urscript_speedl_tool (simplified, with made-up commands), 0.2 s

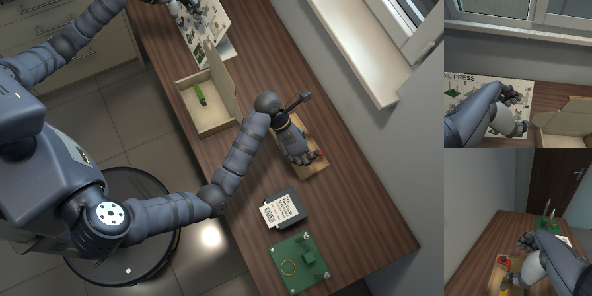R 270 1126 387, 51 85 15, 28 0 -96, 58, tips 14 10 124, 21 83 125, 4 84 125, -12 84 121, -28 87 109. L -95 1053 792, 47 74 -48, -72 0 -70, 44, tips 15 -18 125, 21 -76 125, 4 -76 125, -12 -77 122, -28 -79 110. Camera 1976, 0 95 32, 100 0 0

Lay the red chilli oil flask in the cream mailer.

right: speedl(in_tool([0.059, 0.051, 0.116, -0.14, -0.27, 0.24]), a=5)
right: rq_move(100)
right: set_thumb([0.000, 0.000, 0.000])
right: set_index([0.000, 0.000, 0.000])
right: set_middle([0.000, 0.000, 0.000])
right: set_ring([0.000, 0.000, 0.000])
right: set_little([0.000, 0.000, 0.000])
left: speedl(in_tool([0.000, 0.000, 0.000, 0.00, 0.00, 0.00]), a=5)
left: rq_move(138)
left: set_thumb([0.000, 0.000, 0.000])
left: set_index([0.000, 0.000, 0.000])
left: set_middle([0.000, 0.000, 0.000])
left: set_ring([0.000, 0.000, 0.000])
left: set_little([0.000, 0.000, 0.000])
